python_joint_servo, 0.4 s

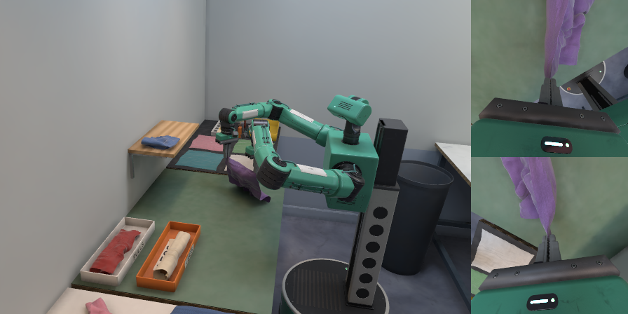R joints 108 18 -95 78 107 -94 -76, 644 -46 990, 0 1 -100, 70 71 0, 3. L joints 113 39 -89 116 112 -95 33, 468 127 1007, 0 -1 -100, -71 -70 0, 0. Torso joints 485. Base. Camera 316 1724 1754, 14 -91 -39, -98 -18 5
right.servo_j([1.890, 0.320, -1.653, 1.362, 1.866, -1.644, -1.321])
right.gripper.move(0.003)
left.servo_j([1.972, 0.673, -1.557, 2.016, 1.962, -1.664, 0.577])
left.gripper.move(0.000)
torso.move(0.485)
base.move(0.000, 0.000, 0.000)

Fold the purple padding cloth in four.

right.servo_j([1.853, 0.261, -1.662, 1.280, 1.838, -1.622, -1.348])
right.gripper.move(0.004)
left.servo_j([1.947, 0.711, -1.598, 2.000, 1.913, -1.643, 0.510])
left.gripper.move(0.001)
torso.move(0.484)
